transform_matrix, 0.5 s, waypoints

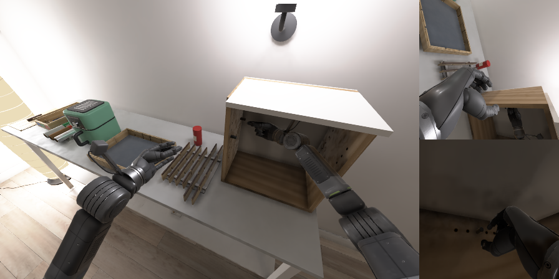R 700 -196 251, 46 89 1, 81 -41 -42, 15, tips 15 27 124, 15 70 125, 7 44 67, -10 41 60, -22 40 54. L 446 112 321, 57 -82 0, -74 -52 42, 44, tips 15 -17 124, 21 -76 126, 4 -76 125, -13 -77 122, -28 -79 109. Base. Head 0 38. Camera 79 -1 641, 79 0 -62, 0 -100 0
right matrix: 0.374 0.805 0.460 0.700 -0.200 -0.415 0.888 -0.196 0.906 -0.424 0.006 0.251; gripper: 0.015; thumb: 0.015 0.027 0.124; index: 0.015 0.070 0.125; middle: 0.007 0.044 0.067; ring: -0.010 0.041 0.060; little: -0.022 0.040 0.054
left matrix: 0.345 -0.743 0.573 0.446 0.243 -0.519 -0.820 0.112 0.906 0.422 0.002 0.321; gripper: 0.044; thumb: 0.015 -0.017 0.124; index: 0.021 -0.076 0.126; middle: 0.004 -0.076 0.125; ring: -0.013 -0.077 0.122; little: -0.028 -0.079 0.109
base: 0.000 0.000 0.000
head: 0.000 0.664

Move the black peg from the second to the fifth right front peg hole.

right matrix: 0.374 0.807 0.457 0.554 -0.200 -0.412 0.889 -0.138 0.906 -0.424 0.008 0.253; gripper: 0.016; thumb: 0.015 0.026 0.124; index: 0.015 0.069 0.125; middle: 0.006 0.044 0.073; ring: -0.010 0.041 0.065; little: -0.021 0.039 0.058
left matrix: 0.344 -0.743 0.573 0.446 0.244 -0.519 -0.819 0.112 0.907 0.422 0.003 0.320; middle: 0.004 -0.076 0.126
